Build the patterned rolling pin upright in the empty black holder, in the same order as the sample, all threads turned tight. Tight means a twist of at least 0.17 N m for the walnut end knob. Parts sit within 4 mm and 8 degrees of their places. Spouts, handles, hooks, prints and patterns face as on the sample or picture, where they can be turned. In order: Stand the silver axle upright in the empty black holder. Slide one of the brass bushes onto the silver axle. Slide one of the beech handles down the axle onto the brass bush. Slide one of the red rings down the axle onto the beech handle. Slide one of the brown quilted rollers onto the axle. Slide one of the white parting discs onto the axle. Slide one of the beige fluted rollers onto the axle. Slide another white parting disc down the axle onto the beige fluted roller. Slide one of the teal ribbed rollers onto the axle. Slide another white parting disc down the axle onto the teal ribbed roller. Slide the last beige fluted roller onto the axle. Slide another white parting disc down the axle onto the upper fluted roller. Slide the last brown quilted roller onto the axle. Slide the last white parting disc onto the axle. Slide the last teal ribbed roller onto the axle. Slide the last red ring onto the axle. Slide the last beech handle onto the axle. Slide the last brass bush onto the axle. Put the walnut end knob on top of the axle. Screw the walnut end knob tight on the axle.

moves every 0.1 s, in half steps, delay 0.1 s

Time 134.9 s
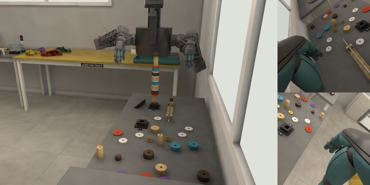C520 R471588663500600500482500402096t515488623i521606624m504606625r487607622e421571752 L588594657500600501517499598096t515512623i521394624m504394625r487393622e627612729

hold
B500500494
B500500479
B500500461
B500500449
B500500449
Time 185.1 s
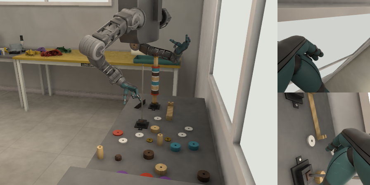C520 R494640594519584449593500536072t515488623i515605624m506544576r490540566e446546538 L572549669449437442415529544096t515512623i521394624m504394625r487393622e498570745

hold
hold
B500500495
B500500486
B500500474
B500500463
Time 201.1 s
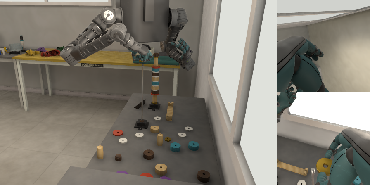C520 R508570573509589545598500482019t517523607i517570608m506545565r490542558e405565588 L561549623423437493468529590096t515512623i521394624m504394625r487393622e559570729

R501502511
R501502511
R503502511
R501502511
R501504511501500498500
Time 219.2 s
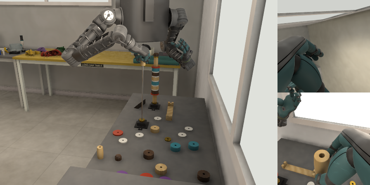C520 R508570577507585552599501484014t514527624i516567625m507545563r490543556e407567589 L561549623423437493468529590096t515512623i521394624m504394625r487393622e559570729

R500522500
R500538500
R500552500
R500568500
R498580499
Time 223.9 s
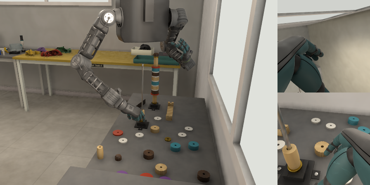C520 R498652559518587545592501461046t515505625i515590626m507544574r490540566e410581609 L561549623423437493468529590096t515512623i521394624m504394625r487393622e559570729

R442504478493534502500t500504500i500494500m500500499
R432506476493532502500t500501500i500499500m499500500
R424506476495532503500i500501500
R424508474495534503500t500498500
R435508479495534503500
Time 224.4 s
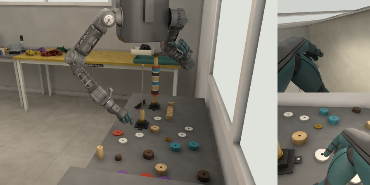C520 R481653552528590533576500435045t515506625i515588625m506544574r490540566e399575619 L561549623423437493468529590096t515512623i521394624m504394625r487393622e559570729

R449508482497534503500m501500500
R458514487497534503500
R464522488497532503500
R475528493497522503500
R486530496498512501500
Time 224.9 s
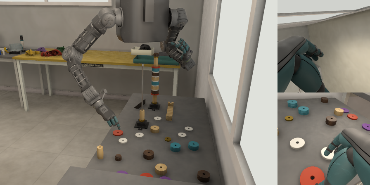C520 R468657548534592521553500415047t515504625i515589625m507544575r490540566e396573626 L561549623423437493468529590096t515512623i521394624m504394625r487393622e559570729

R496520499
hold
R500500500499500502500
hold
hold
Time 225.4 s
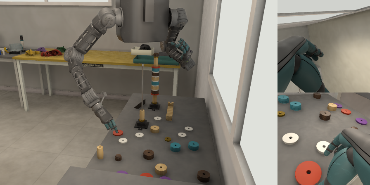C520 R467661548534592519550499413047t515504625i515589625m507544575r490540566e397574627 L561549623423437493468529590096t515512623i521394624m504394625r487393622e559570729

hold
R504502501
R507504504
R509506505
R509508506
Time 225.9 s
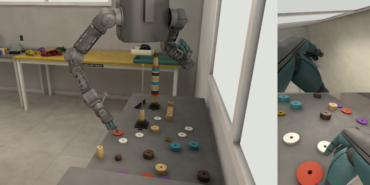C520 R469661548534592519550499413047t515504625i515589625m507544575r490540566e398575627 L561549623423437493468529590096t515512623i521394624m504394625r487393622e559570729

R507508506
R507508506
R507508504
R509508505
R507508506
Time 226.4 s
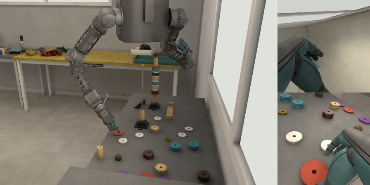C520 R471664549534592519550499413047t515504625i515589625m507544575r490540566e400576627 L561549623423437493468529590096t515512623i521394624m504394625r487393622e559570729

R507508506
R505508503
R506508502
R505510503
R505510503
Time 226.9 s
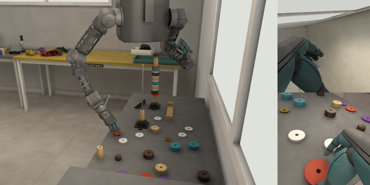C520 R472666551533592519550500413047t515504625i515589625m507544575r490540566e401578628 L561549623423437493468529590096t515512623i521394624m504394625r487393622e559570729

R503508503
R502506501
R502506501
R502506501
R500506500
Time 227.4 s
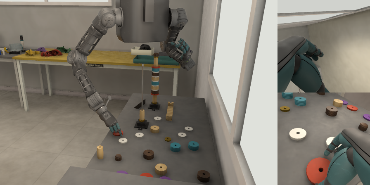C520 R473668551534592519550499413047t515504625i515589625m507544575r490540566e402579628 L561549623423437493468529590096t515512623i521394624m504394625r487393622e559570729

R500504500
R500504500
hold
R499500502
Rt499502500
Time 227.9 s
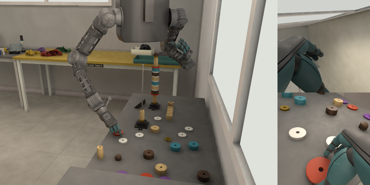C520 R473668551533592519550500413047t515504625i515589625m507544575r490540566e403579627 L561549623423437493468529590096t515512623i521394624m504394625r487393622e559570729

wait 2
Rt499501499
hold
Rt500505500i500495500
Rt500506500
Rt500506500i500495500
Rt500505500i500495500
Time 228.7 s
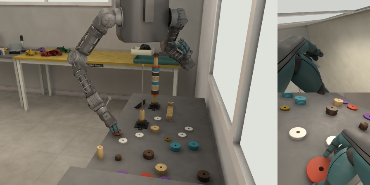C520 R473668551533592519550500413039t515510624i515584625m507544575r490540566e403579628 L561549623423437493468529590096t515512623i521394624m504394625r487393622e559570729

Rt500505500i500495500
Rt500501500i500498500
R502502501t500506500i500495500m500500498r500500499
Rm500500497r500500497
Rm500500497
Rt500507500m500500497r500500497
Ri501495500m500500497r500500497
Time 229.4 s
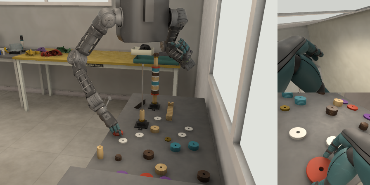C520 R473668551533592519550500413038t515510624i515582625m507544572r490540563e403579628 L561549623423437493468529590096t515512623i521394624m504394625r487393622e559570729

Rm500500497
hold
Rm500500498r500501499
hold
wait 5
R502480501500498500500
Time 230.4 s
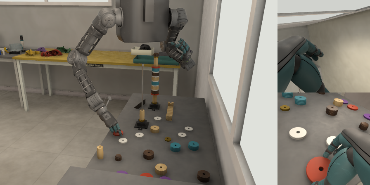C520 R473668551533592519550500413037t515510624i515582626m507544567r490541560e403579627 L561549623423437493468529590096t515512623i521394624m504394625r487393622e559570729

R504456501500496500500
R510426501500490500500
R518408503501482498500
R526400503501474498500
R532400504500470500500
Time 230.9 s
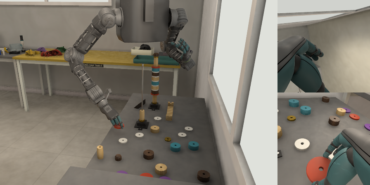C520 R476651552532592522558500419037t515511624i515582626m507544567r490541560e395571625 L561549623423437493468529590096t515512623i521394624m504394625r487393622e559570729

R538400506500466500500
R539402508500464500500
R539402508501466498500
R537402508502468499500
R537402508502470501500
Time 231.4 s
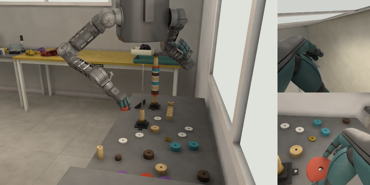C520 R485625554523592531580500441037t515511624i515582626m507544567r490541560e391564613 L561549623423437493468529590096t515512623i521394624m504394625r487393622e559570729

R540402506500470500500
R537402508501472498500
R537402510501474498500
R539404510500474500500
R539404510502474501500
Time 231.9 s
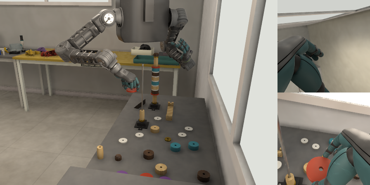C520 R495598557514592535593500464037t515511624i515582626m507544567r490541560e395562599 L561549623423437493468529590096t515512623i521394624m504394625r487393622e559570729

R540402515502476499500
R539404519501476498500
R536412528500478500500
R532422535500480500500
R522448533502486501500
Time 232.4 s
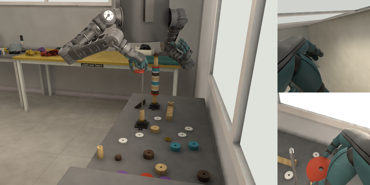C520 R505573562506592538599500485037t515511624i515582626m507544567r490541560e406562584 L561549623423437493468529590096t515512623i521394624m504394625r487393622e559570729

R511476528e517506490
R504492516
R502498507501500498500
R500500500
hold
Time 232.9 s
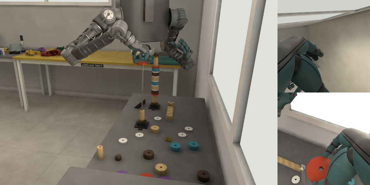C520 R507568567504592539599500489037t515511624i515582626m507544567r490541560e408563583 L561549623423437493468529590096t515512623i521394624m504394625r487393622e559570729

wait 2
R501500502
R500500506
R501500511
R501500511
R501500511
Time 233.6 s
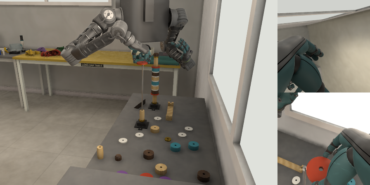C520 R507568569504592539599500489037t515511624i515582626m507544567r490541560e407563584 L561549623423437493468529590096t515512623i521394624m504394625r487393622e559570729

R501500513
R501500513
R501500511499500502500
R501500511
R503500511
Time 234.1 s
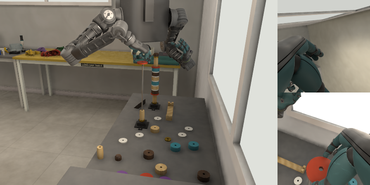C520 R508568572504592539599501489037t515511624i515582626m507544567r490541560e407563584 L561549623423437493468529590096t515512623i521394624m504394625r487393622e559570729

R501502511
R501500511
R501500511
R501502513
R501502513
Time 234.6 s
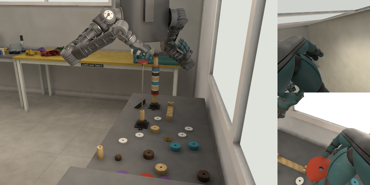C520 R508568575504592538599501489037t515511624i515582626m507544567r490541560e406564585 L561549623423437493468529590096t515512623i521394624m504394625r487393622e559570729

R501502511
R502502509
R502504507
R501506504t502506500i500495500m500500499r500501499
R500506500
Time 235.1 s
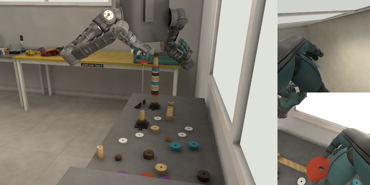C520 R509569577504592538599500489037t515511624i515582626m507544567r490541560e406564586 L561549623423437493468529590096t515512623i521394624m504394625r487393622e559570729

R500506500
R500506500
hold
R500504500t499506500i500494500
hold
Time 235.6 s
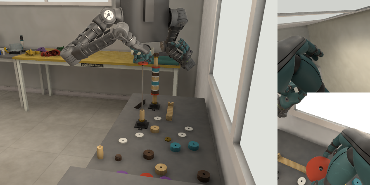C520 R509571577504592538599500489037t517511625i515583626m507544566r490542559e406564587 L561549623423437493468529590096t515512623i521394624m504394625r487393622e559570729

R500504500
R500504500
R500504500
R500506500
R500508500
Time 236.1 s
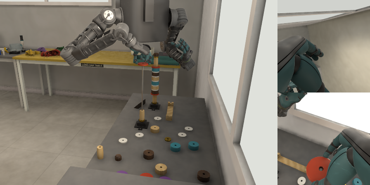C520 R509572577504592538599501490037t516511625i515582626m507544566r490542559e405564587 L561549623423437493468529590096t515512623i521394624m504394625r487393622e559570729

hold
hold
hold
R500510500
R500524500
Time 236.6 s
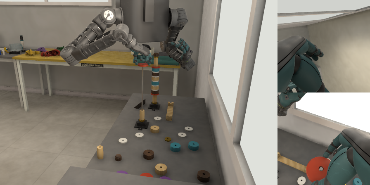C520 R509573577504592538599500490037t516511625i515582626m507544566r490542559e405565587 L561549623423437493468529590096t515512623i521394624m504394625r487393622e559570729

R498540499
R498554499
R500572500
R500584500
R500590500
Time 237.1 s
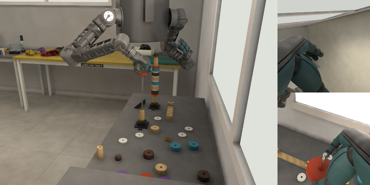C520 R508590577504592539599501490037t516511625i515582626m507544566r490542559e403567594 L561549623423437493468529590096t515512623i521394624m504394625r487393622e559570729

R500590500
R500590500t499506499
R500590500
R500590500
R500590500
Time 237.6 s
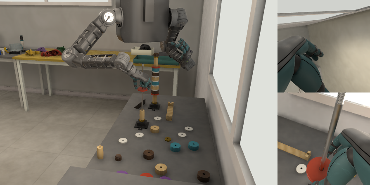C520 R508614577504592539599500490037t515511624i515583626m507544566r490542559e403572601 L561549623423437493468529590096t515512623i521394624m504394625r487393622e559570729

R500590500
R500586500
R500576500
R500564500
R500552500
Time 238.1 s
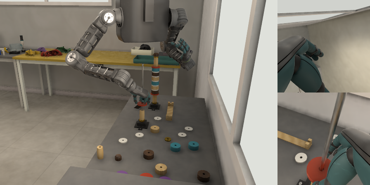C520 R508636577504592539599500490037t514511624i515583626m507544566r490542559e407577605 L561549623423437493468529590096t515512623i521394624m504394625r487393622e559570729

R500540500
R500526500
R500514500
R500506500
hold
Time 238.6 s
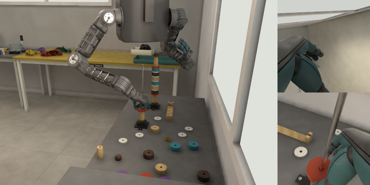C520 R508643577504592538599500490037t514511624i515583626m507544566r490542559e409579606 L561549623423437493468529590096t515512623i521394624m504394625r487393622e559570729

hold
Rt500503500i500497500
Rt500500501i500499500
Rt500498500i500502500
Rt500496500i500505500
Rt500489500i500511500m500500502r500499502
Rt501482500i501518499m500500505r500499504
Rm500500506r500499505
Rt501489498m500500505r500499505
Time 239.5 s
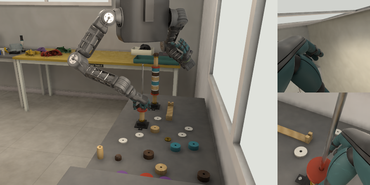C520 R508643577504592538599500490060t515495625i515599626m507544570r490541561e409579606 L561549623423437493468529590096t515512623i521394624m504394625r487393622e559570729

Ri500504499
Ri500503499m500500502
Rr500500501
Rt500499500
Rt500506501i500497501
R498496483t500517501i500489501
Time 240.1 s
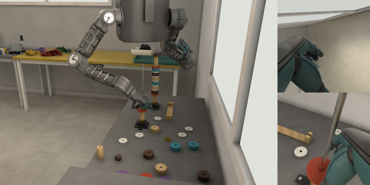C520 R508643577504592538599500490071t515488623i516605624m507544574r490540566e409579606 L561549623423437493468529590096t515512623i521394624m504394625r487393622e559570729

R496492462500502500500t500516501i500489501
R495490434500510500500t500511500i500487500
R496490414500520500500i499495500
R496494414500526500500t500502500i500498500
R498500423500532500500i500497500
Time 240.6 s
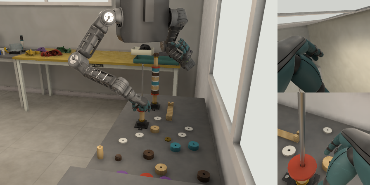C520 R507641562508592538598500480046t515505624i515590625m507544574r490540566e412578601 L561549623423437493468529590096t515512623i521394624m504394625r487393622e559570729

R499506435500534500500i500497500
R499508440500534500500
R499512440500534500500
R501512436498534499500
R502514430498534499500
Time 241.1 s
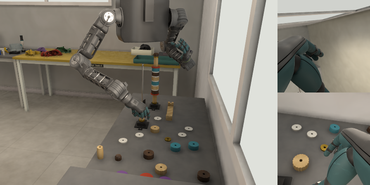C520 R507643544519592534587501450044t515506624i515587625m507544574r490540566e415580600 L561549623423437493468529590096t515512623i521394624m504394625r487393622e559570729

R502518422499534502500
R502518414499534502500
R502518407498534499500
R501520409498534499500
R502518414500534500500
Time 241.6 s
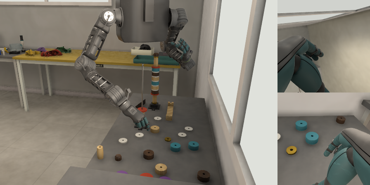C520 R508647521529592526567500426044t515506624i515587625m507544574r490540566e426582595 L561549623423437493468529590096t515512623i521394624m504394625r487393622e559570729

R502516422499534502500
R502516432498534501500
R500516444498534501500
R501516451498534499500
R501522457498534499500
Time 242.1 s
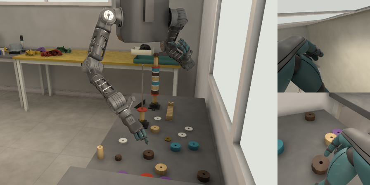C520 R508652502535592516541500409044t515506624i515587625m507544574r490540566e437583590 L561549623423437493468529590096t515512623i521394624m504394625r487393622e559570729

R502528461499534502500
R503532474499526502500
R502532486498516499500
R499524496
R500508500499502502500
